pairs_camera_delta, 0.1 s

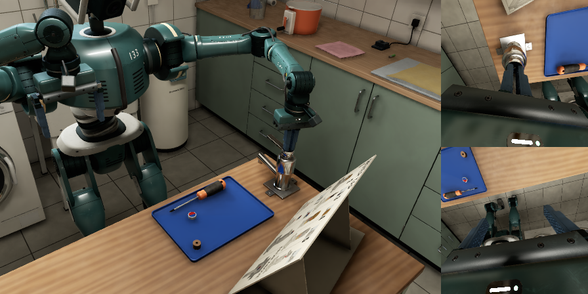R -320 -53 842, -5 82 57, -78 33 -53, 110. L 208 -3 1165, -5 83 56, -96 11 -25, 7. Base. Camera 821, 5 -82 -57

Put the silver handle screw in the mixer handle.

R: position x=+0 y=+0 z=+0 | L: rotation rx=+0.0 ry=+0.0 rz=+0.1 grip=+13
